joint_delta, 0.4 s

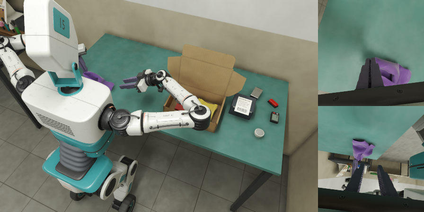R joints 101 67 -105 123 -34 42 -67, 355 -57 150, -7 88 -47, -100 -8 0, 36. L joints 115 67 -110 114 102 -78 -100, 429 279 76, 10 -15 -98, 56 -81 18, 3. Torso joints 258. Base. Camera -360 -579 1018, 58 25 -77, 40 -91 1

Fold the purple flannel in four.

R553478457533428446646500 L500500500500500500500501 B500500500
